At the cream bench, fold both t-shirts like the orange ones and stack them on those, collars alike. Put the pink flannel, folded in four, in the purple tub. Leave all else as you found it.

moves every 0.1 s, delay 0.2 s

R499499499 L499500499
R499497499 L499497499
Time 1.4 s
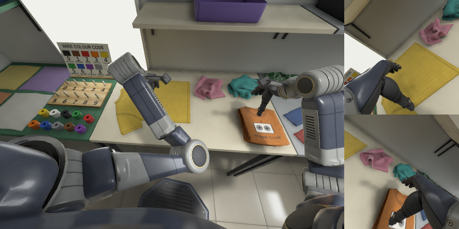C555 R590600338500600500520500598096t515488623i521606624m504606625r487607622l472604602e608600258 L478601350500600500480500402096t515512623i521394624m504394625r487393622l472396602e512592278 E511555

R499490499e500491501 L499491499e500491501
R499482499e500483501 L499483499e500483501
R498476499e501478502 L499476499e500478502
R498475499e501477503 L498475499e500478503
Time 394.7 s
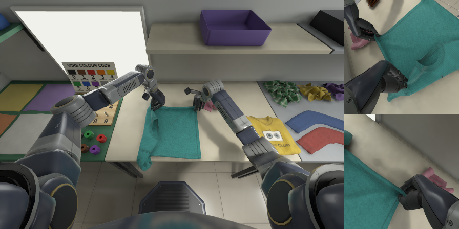C555 R535649364491596474501526597000t517547621i521559626m504555624r487553622l472554609e580611286 L473642363458591500409458501000t516461626i524449626m505451626r487453621l472451610e420580310 E500555

L482486500500499488500
L479488500500499487500
L477490501500498487500
L477493500500498486500
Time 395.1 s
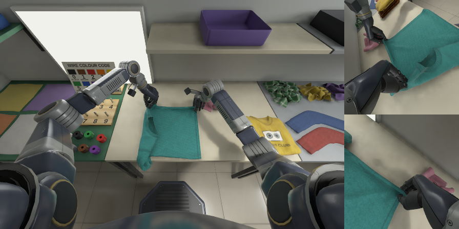C555 R535649364491596474501526597000t517547621i521559626m504555624r487553622l472554609e580611286 L466636364474596500404474500000t516461626i525449626m505451626r487453621l472451610e411581305 E500555

L478496500500498486500
L478501500500498487500
L478505501501498488500e492509488
L479508501501498488500
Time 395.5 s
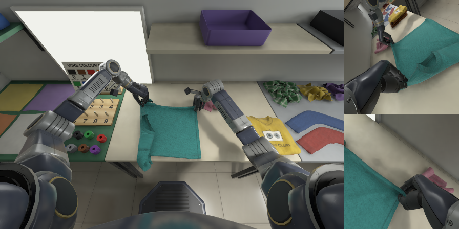C555 R535649364491596474501526597000t517547621i521559626m504555624r487553622l472554609e580611286 L457634364494600500400494497000t516461626i525449626m505451626r487453621l472451610e404586298 E500555

L479510500501498488500
L480512500501497487500
L482512500501497487500
L484513500501498488500
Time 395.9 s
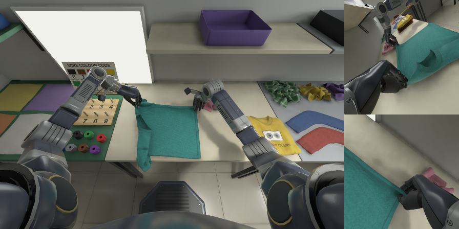C555 R535649364491596474501526597000t517547621i521559626m504555624r487553622l472554609e580611286 L448638365513599501401513494000t516461626i525449626m505451626r487453621l472451610e401591292 E500555

L486515500501498489500
L488514500501498490500
L491513499501499491500
L494510499501499493500
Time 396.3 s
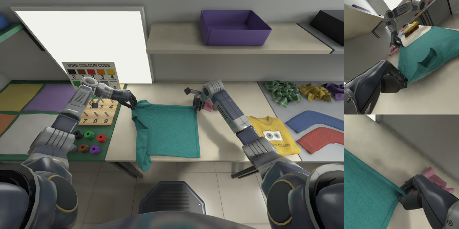C555 R535649364491596474501526597000t517547621i521559626m504555624r487553622l472554609e580611286 L442644366531595503406531490000t516461626i525449626m505451626r487453621l472451610e403596289 E500555

L496507499501499496500
L498503499
L500500499500500500500
L500499499
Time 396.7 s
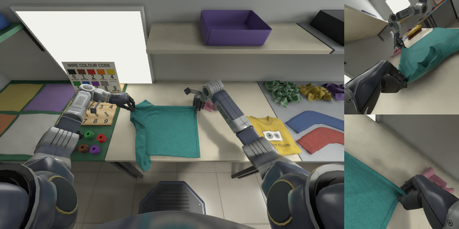C555 R535649364491596474501526597000t517547621i521559626m504555624r487553622l472554609e580611286 L440648366540592505409540489000t516461626i525449626m505451626r487453621l472451610e405597290 E500555

hold
L500499499500500500500
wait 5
L500499499500500501500t501476491i495513495m500506497r500499500l500499500
L500499499500500502500t500490496i497502499m499497499r500492501l499494500
Lt500496498i497501499r500494500l500495500
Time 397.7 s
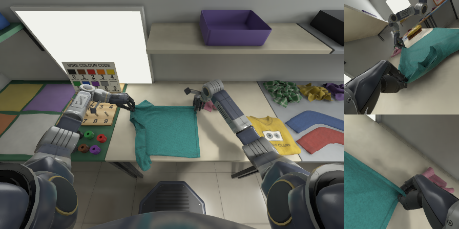C555 R535649364491596474501526597000t517547621i521559626m504555624r487553622l472554609e580611286 L440648366540592505409540489000t516461626i525449626m505451626r487453621l472451610e405597291 E500555

L500499499500500501500t500507498i499489500m500489499r500486501l500487500
L500499499500500502500t501500499i499493501m500497500r500498500l501497500
Lt502508499i500487498m500490500r500492500l501493500
L501499498500500502500t501503500i500497498m500498500r500498499
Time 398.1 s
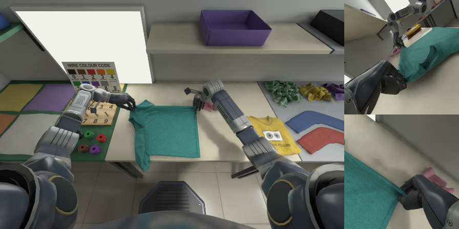C555 R535649364491596474501526597000t517547621i521559626m504555624r487553622l472554609e580611286 L439648366538592505408539490001t514462625i521447627m504446625r487445622l472444610e405597291 E500555

Lt500511500i500491499m500490500r501491499l501492500
L500499499499500501500t500504500i500498500m500497500r500495500l500494500
L500499499499500502500t500510500i500491501m500490500r500489500l500491500
Lt500507500l500491500
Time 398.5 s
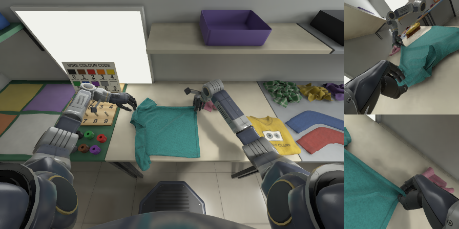C555 R535649364491596474501526597000t517547621i521559626m504555624r487553622l472554609e580611286 L439648366536593505407536490016t515468624i521437625m504438625r487438621l473437610e405597290 E500555

Li500494500m500494500
hold
hold
hold
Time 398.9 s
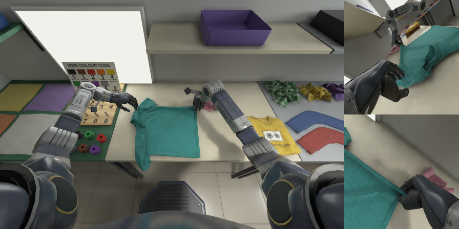C555 R535649364491596474501526597000t517547621i521559626m504555624r487553622l472554609e580611286 L439648366534594504407534489035t515478624i521428626m504428625r487428621l473426610e404597290 E500555

hold
hold
hold
L501499499
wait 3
L499496498500500502500t500502500i500499500m500498500r500498500l500498499
L497492498500500505500t500504500i500497500m500496500r500496500l500496499
L494488499499500507500i500497500e492490499
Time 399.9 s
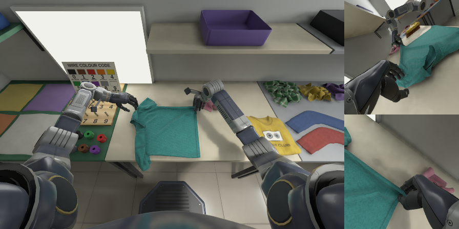C555 R535649364491596474501526597000t517547621i521559626m504555624r487553622l472554609e580611286 L439648366534594504407534489036t515479624i521427625m504428625r487427621l473425610e405597290 E500555

L494485499499500509500t500503500i500497500m500497500r500497500l500497500
L497484497499500511500t500503500i500497500m500497500r500497500l500497500
L501483495499500512500t500504500i500497500m500497500r500497500l500497500
L506482491499500512500t500503500i500497500
